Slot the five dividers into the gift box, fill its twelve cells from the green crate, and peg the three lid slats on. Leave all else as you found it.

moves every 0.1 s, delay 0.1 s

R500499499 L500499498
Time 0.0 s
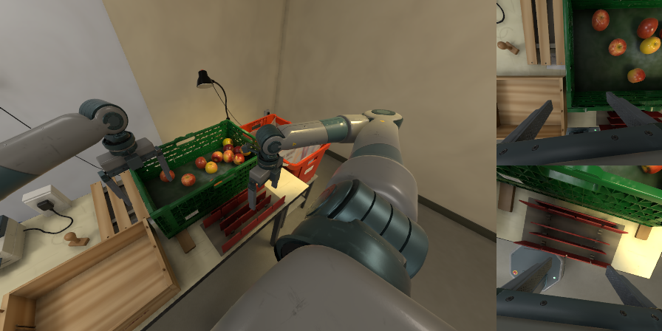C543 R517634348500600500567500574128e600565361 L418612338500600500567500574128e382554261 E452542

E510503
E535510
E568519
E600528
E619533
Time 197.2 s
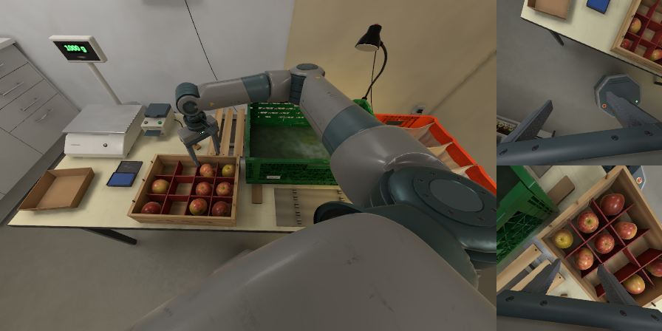C555 R461633354500600501425500434087e545564369 L366586241500600500587500548128e349546163 E471555

R563458509499489499500
R567467510500488499500
R571477510500487499500
R574488510499486499500
R575494511499486499500
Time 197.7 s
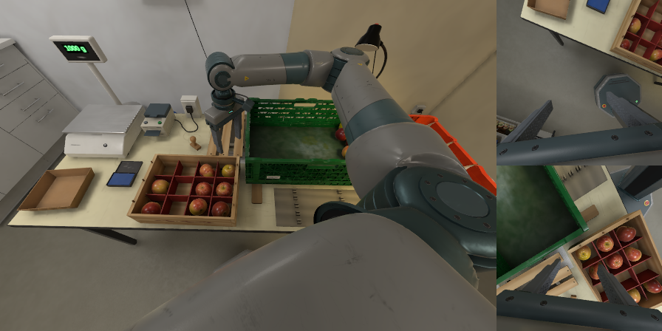C555 R486617358499600501437500422087e571555369 L366586241500600500587500549128e349546163 E471555

R576499511499486499500e575496475
R576501511500487500500e573495470
R575504510500487500500e571495466
R575507510500486499500
R574509510500485499500
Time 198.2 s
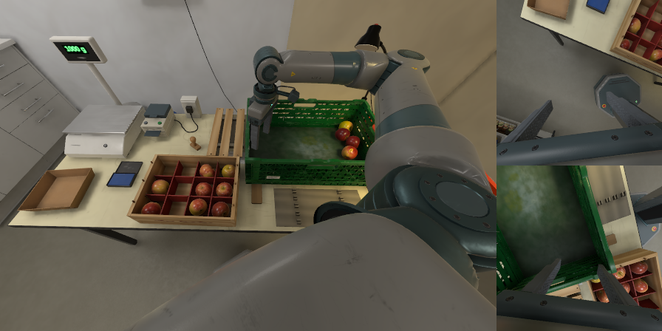C555 R516617363499600500453500412087e601553358 L366586241500600500587500549128e348546163 E471555

R574510511500485499500
R575512511500486500500
R575512510500486500500
R574512510500486500500
R574512510500486499500
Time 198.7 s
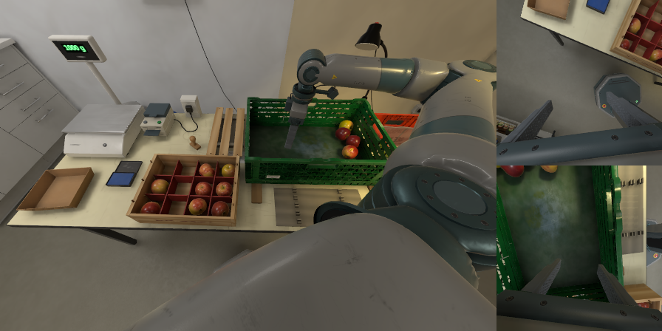C555 R546620367499600500472500404087e627552340 L366585241500600500587500548128e348546163 E471555

R574511511500487499500
R574512511500487499500
R574511511501486500500
R574512510501486500500
R574511510501486500500
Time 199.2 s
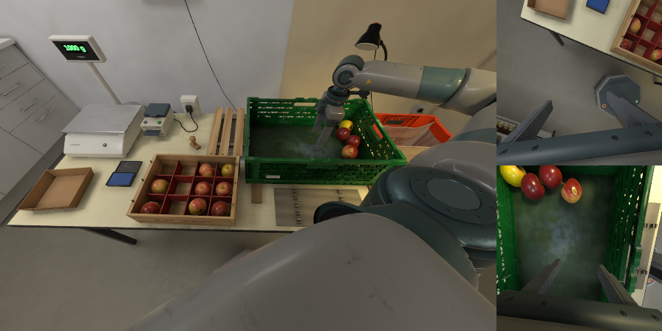C555 R575626372500600499491499400087e642550320 L366585241500600500587500548128e348546163 E471555

R574512510500486499500
R574512510500486499500
R574512510500486499500e512496476
R570511510501487499500
R564509509501488499500
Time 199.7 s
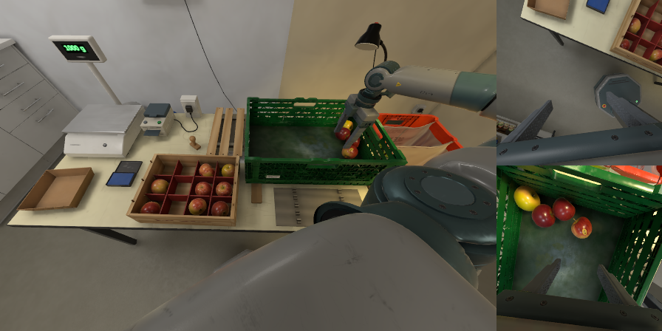C555 R605631377499600499511499401087e649546307 L366585241500600500587500548128e348546164 E471555

R550508507501491499500
R535505504501493499500
R520502502
hold
hold
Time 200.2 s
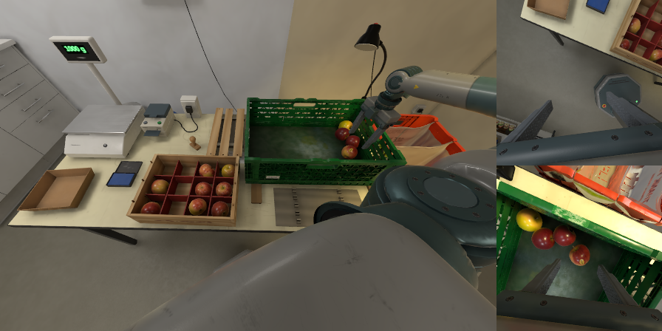C555 R624635380500600500524500403087e651546302 L366586241500600500587500548128e347546163 E471555

R501499499500500500500
hold
hold
hold
hold
R499499499
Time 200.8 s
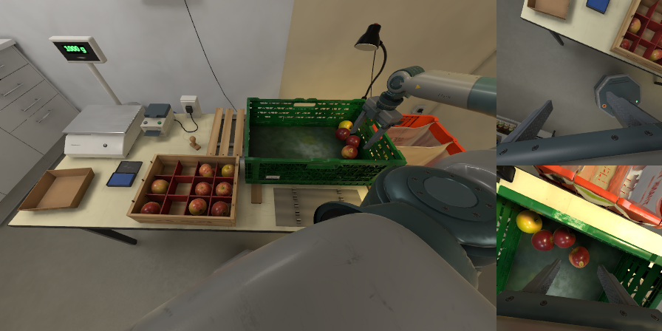C555 R625635380500600500524500403087e651546302 L366586241500600500587500548128e348546163 E471555

R498499499
hold
hold
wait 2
R500509498500500500493
R500520498
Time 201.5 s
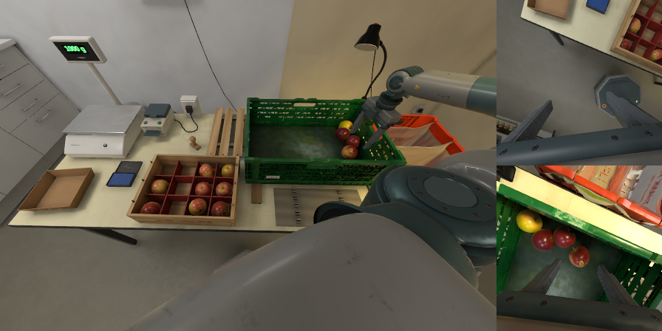C555 R625635380500600500524500403087e651546302 L366586241500600500587500548128e348546163 E471555

R500534498
R501542498
R501542498
R501537498
R500528498501500500497
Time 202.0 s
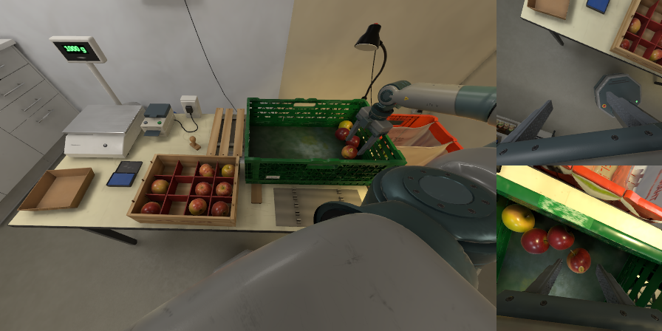C555 R625648380500600499524499403080e650547306 L366586241500600500587500548128e348546163 E471555

R500520499
R500512499
hold
hold
R500499499500500500493
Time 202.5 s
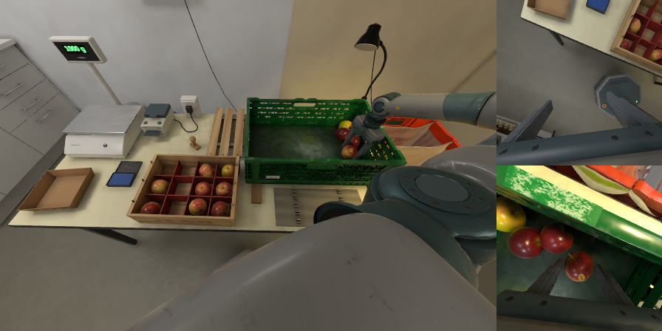C555 R625656380500600500524500403077e648548309 L366586241500600500587500548128e348546163 E471555

R500499499
R500499499500500500493
hold
hold
hold
R500487499500500500493
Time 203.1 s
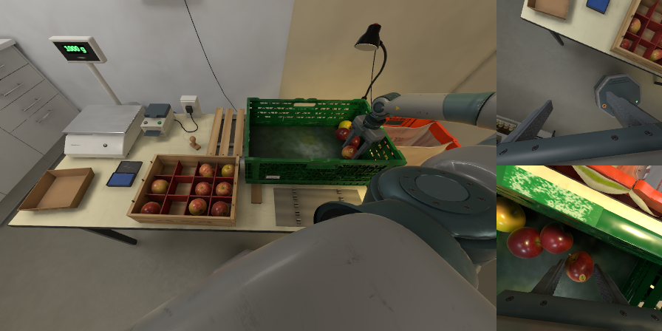C555 R625657380500600500524500403068e648548309 L366586241500600500587500549128e348546163 E471555

R500474499500500500504
R500456499e508498484
R498445498
R486444496500499500500
R471450492500498500500
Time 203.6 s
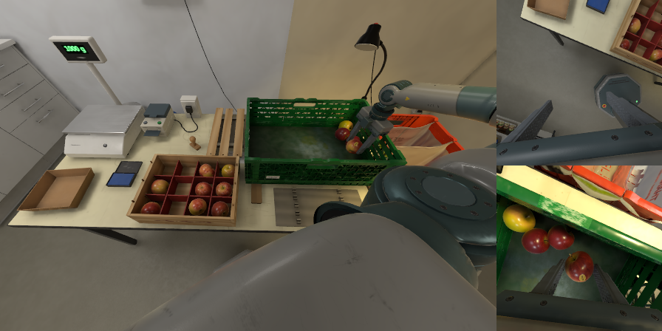C555 R625643380500600500524500403068e650547304 L366586241500600500587500548128e347546163 E471555

R454462488500496500500
R442472485500496500500
R435479483499495500500
R432482482499495501500
R431482482499495501500
